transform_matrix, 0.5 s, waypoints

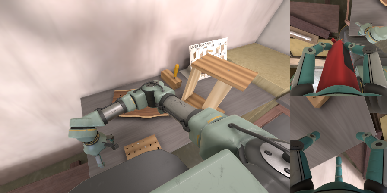R 357 77 941, 1 0 -100, -41 91 0, 96, tips 0 -58 147, 48 28 147, -46 27 147. L 377 288 1362, 2 1 -100, 51 -86 0, 39, tips 0 24 145, 19 -17 146, -31 -9 146. Base. Head -24 47. Camera 99 -30 1532, 62 -28 -73, -41 -91 0
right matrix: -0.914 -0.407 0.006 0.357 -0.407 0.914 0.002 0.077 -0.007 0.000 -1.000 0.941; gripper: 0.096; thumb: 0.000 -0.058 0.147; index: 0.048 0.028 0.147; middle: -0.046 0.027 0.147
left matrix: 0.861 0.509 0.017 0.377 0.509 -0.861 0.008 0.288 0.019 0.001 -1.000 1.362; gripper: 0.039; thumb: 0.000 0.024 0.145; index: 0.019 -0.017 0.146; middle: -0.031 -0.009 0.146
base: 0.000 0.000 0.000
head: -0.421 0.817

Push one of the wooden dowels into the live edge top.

right matrix: -0.387 -0.922 0.001 0.346 -0.922 0.387 -0.004 0.001 0.003 -0.003 -1.000 0.937; gripper: 0.060; thumb: 0.000 -0.044 0.147; index: 0.029 0.017 0.147; middle: -0.026 0.016 0.147
left matrix: 0.861 0.509 0.019 0.377 0.509 -0.861 0.008 0.289 0.021 0.003 -1.000 1.363; gripper: 0.025; thumb: 0.000 -0.008 0.125; index: -0.020 0.007 0.113; middle: 0.015 0.011 0.115
head: -0.418 0.818
